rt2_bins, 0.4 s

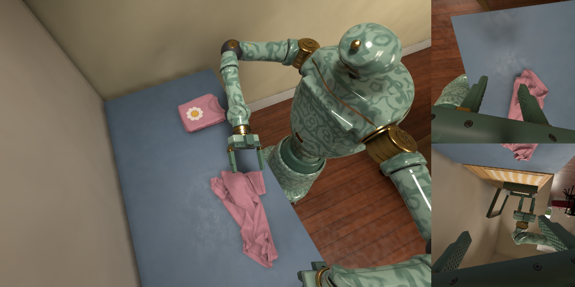R 516 101 280, 24 94 -24, -91 14 -39, 110. L 477 483 190, -1 0 -100, 94 -33 -1, 50. Base. Camera 711 296 971, -16 -43 -89, -92 39 -2

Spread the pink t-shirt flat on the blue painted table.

0 134 109 73 62 255 10 0 128 128 128 128 128 128 139 128 128 128
